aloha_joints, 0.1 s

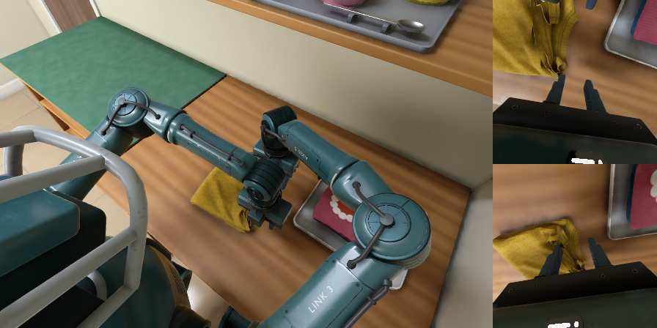R joints 119 22 -117 90 -62 80 61, 474 -100 892, -4 -5 -100, -6 -100 5, 50. L joints 110 -7 -95 88 106 -83 91, 355 -130 891, 8 -1 -100, -6 -100 0, 36. Torso joints 249. Base. Camera 105 -229 1492, 51 30 -81, 49 -87 -1
[1.920, -0.127, -1.661, 1.538, 1.844, -1.453, 1.581, 0.33, 2.078, 0.389, -2.040, 1.565, -1.077, 1.403, 1.069, 0.45, 0.249, 0.000, 0.000, 0.000]

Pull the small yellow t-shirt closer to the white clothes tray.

[1.919, -0.127, -1.662, 1.537, 1.844, -1.453, 1.580, 0.33, 2.065, 0.334, -2.036, 1.546, -1.087, 1.393, 1.105, 0.45, 0.249, 0.000, 0.000, 0.000]
